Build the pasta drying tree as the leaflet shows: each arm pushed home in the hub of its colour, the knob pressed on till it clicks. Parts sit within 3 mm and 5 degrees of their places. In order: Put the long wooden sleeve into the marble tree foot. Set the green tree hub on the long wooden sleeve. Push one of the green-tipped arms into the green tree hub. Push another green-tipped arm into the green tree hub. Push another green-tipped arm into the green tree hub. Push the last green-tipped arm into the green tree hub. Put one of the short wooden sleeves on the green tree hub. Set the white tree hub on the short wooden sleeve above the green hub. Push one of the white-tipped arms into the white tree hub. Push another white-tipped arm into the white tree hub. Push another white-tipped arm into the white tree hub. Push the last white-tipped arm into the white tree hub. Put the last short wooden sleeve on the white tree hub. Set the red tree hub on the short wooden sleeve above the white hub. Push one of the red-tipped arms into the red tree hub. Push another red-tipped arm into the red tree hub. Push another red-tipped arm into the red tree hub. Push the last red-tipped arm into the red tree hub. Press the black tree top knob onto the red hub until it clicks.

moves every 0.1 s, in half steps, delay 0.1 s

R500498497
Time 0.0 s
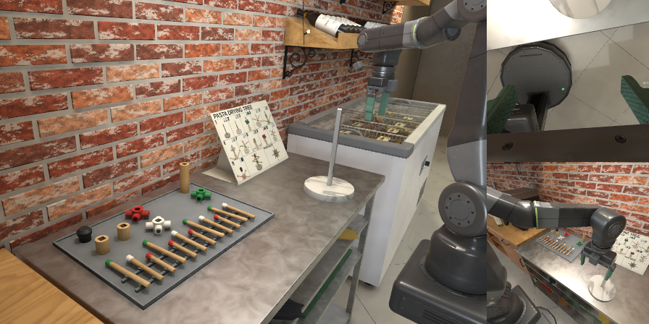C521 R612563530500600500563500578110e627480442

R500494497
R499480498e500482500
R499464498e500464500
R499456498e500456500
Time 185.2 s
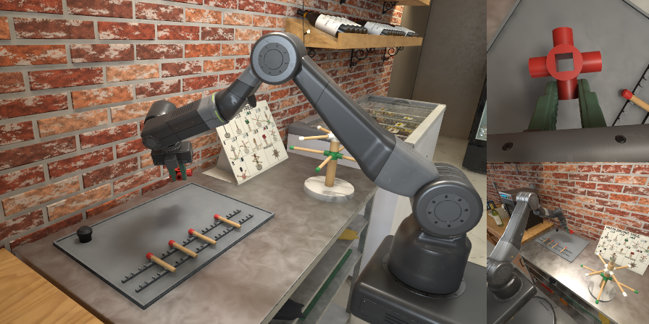C521 R461609500512591540599486501020e523512437

R611442548497510492500
R611442548498510494500
R610444546499510496500
R610444546499510496500
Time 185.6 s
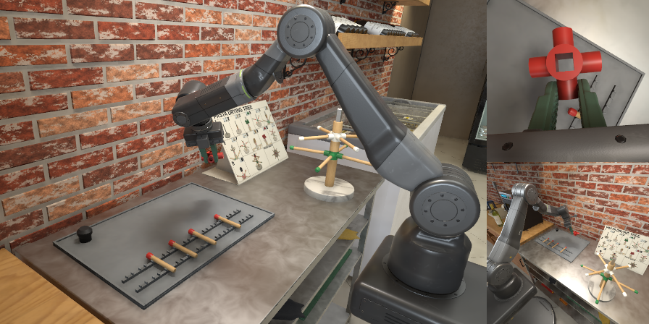C521 R484597511520591537598481494020e537499441

R610444546500512497500
R610442546500512500500
R610442546501512502500
R610444546504512502500
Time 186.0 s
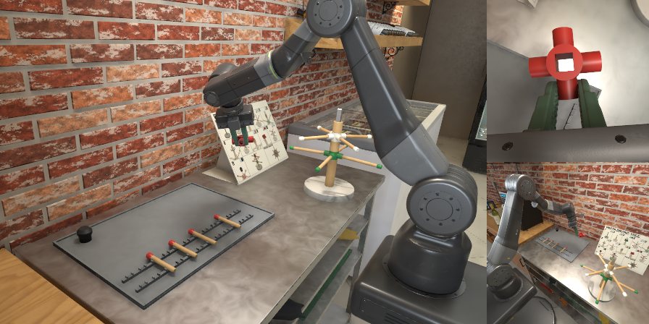C521 R508586521524591535597480486020e552489444

R609444544506512501500
R607444546507512503500
R607444546508512504500
R610444546508514504500
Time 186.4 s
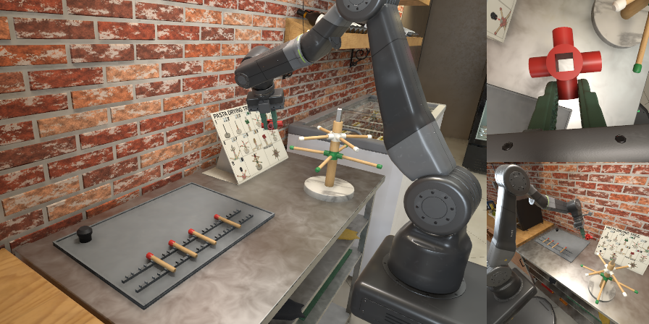C521 R534573533525590536596483476020e570480444

R610444546510514503500
R609446544511514505500
R609448545511514505500
R612450545511514505500
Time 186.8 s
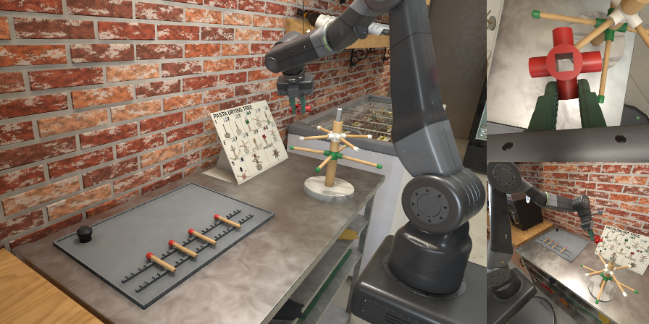C521 R557561543525589539593489465020e581476443

R609456545509514506500
R603466539507516507500
R585482532506516508500
R566496523503514508500
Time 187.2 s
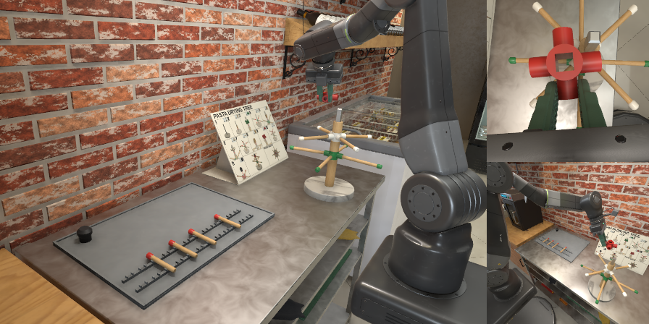C521 R578554552525588541590495456020e588475444

R544506513500510507500
R525506507499506506500
R510504500498504504500
hold
